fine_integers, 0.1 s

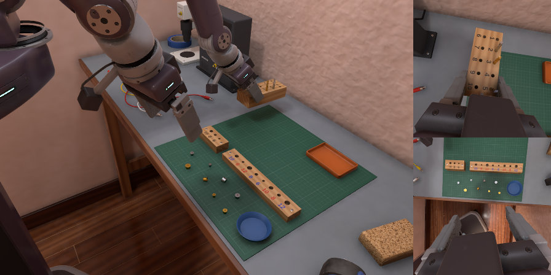R 390 188 242, 13 35 -93, 94 -35 0, 94. L 427 588 99, 35 46 -82, 80 -60 1, 59. Camera 617 -199 549, -31 73 -61, 92 39 1
39006,18788,24232,-23691,-16505,-4611,9399,42652,58793,9856,-24672,-12413,-7902,5942

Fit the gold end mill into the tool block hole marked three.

39035,18788,24190,-23690,-16508,-4594,9400,42828,59719,6511,-23795,-13458,-7692,4942
